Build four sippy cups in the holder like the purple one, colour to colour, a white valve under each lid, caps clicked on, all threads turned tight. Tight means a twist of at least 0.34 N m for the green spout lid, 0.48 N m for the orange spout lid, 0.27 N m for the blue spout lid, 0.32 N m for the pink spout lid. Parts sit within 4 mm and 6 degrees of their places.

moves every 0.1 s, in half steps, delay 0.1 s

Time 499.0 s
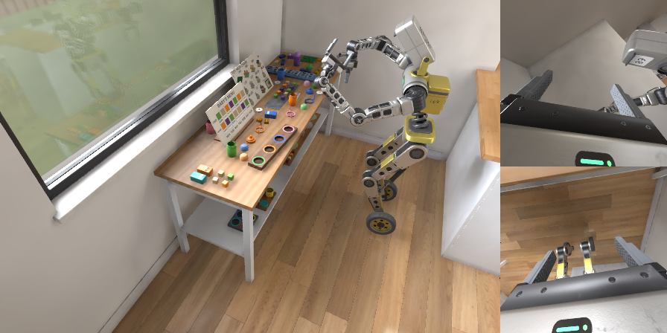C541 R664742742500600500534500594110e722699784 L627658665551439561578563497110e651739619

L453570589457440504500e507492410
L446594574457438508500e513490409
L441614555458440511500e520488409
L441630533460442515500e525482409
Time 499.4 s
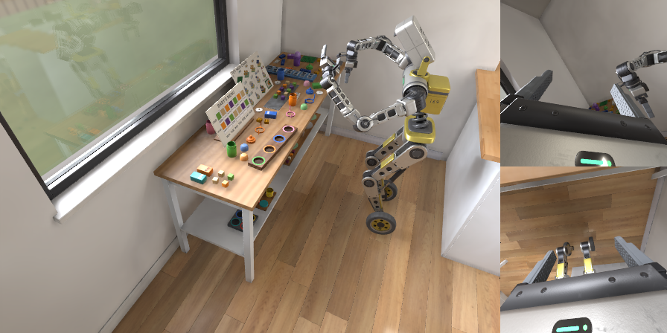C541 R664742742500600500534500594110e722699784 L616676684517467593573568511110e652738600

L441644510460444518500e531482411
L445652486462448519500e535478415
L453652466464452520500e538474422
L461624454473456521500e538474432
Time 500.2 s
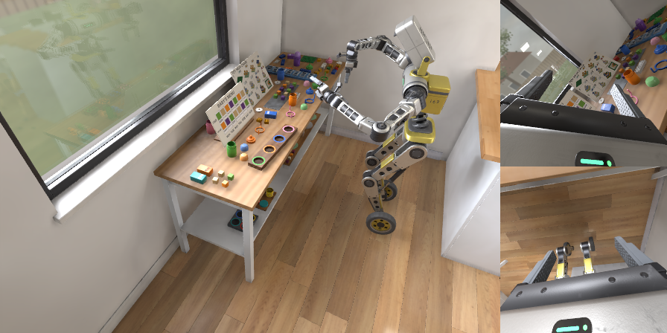C541 R664742742500600500534500594110e722699784 L596717678451491587537588530110e665730571

L459420490527460505500e479482522
L461432487523460501500e477484528
L464452482516458494500e478482527
L469472478508456488500e481478523
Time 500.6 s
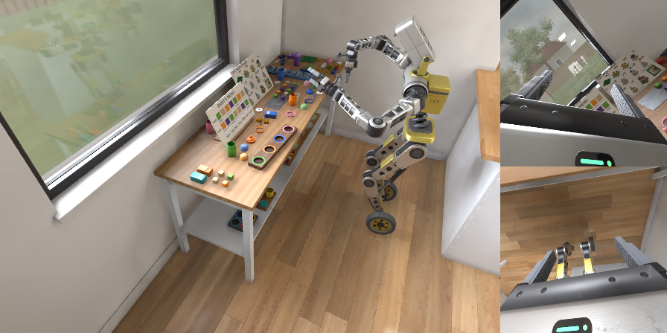C541 R664742742500600500534500594110e722699784 L586700675426474562520580557110e659726577

L475490477501458484500e481480526
L481504478494460480500
L490518479486462477500
L498526477481464474500
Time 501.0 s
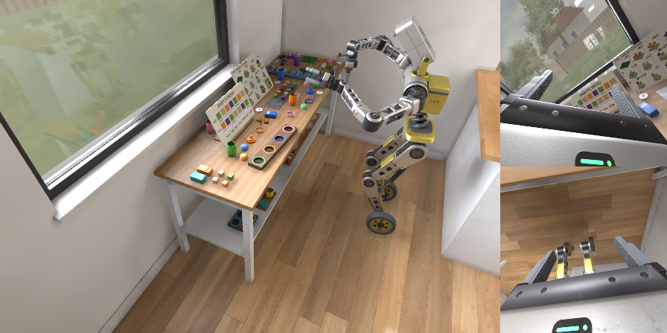C541 R664742742500600500534500594110e722699784 L582701670408489537513580558110e655721582

L507536478479468470500
L517542477477472466500
Re498500499 L525544476480476461500e491468518
Re498500499 L533540478489482458500e495464511
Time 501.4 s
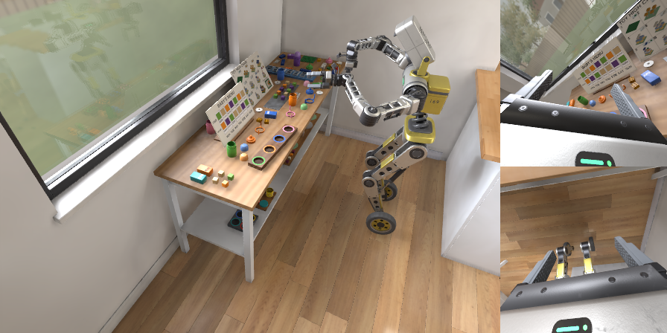C541 R664742742500600500534500594110e722699784 L586709665403518516523585548110e653715587

L536532480501486458500e498468506
L537526483511488460500e503468495
L536522488519490462500e506468490
L538518489521490463500e508474488
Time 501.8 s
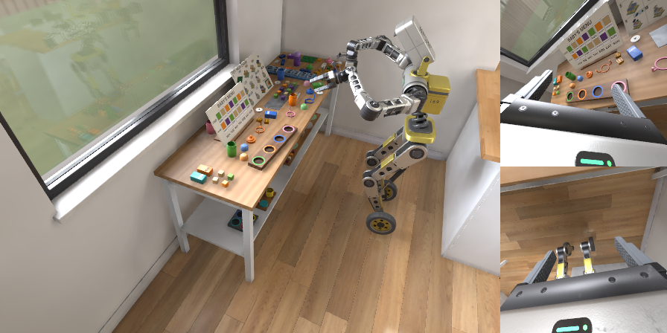C541 R664742742500600500534500594110e722699784 L593715661410543510541574554110e653709587

L540514490521490466500e507478493
L540510492520490468500e507478493
L544508495520490468500e508476491
L545508493518488469500e508478491
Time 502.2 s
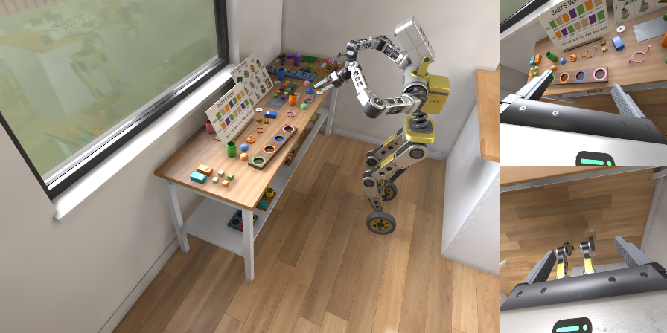C541 R664742742500600500534500594110e722699784 L602718660423563512552552568110e655704585

L545506493514490471500e508482491
L544504495513490473500e508482491
L544502495512490474500e508484491
L544502495512492474500e508486491
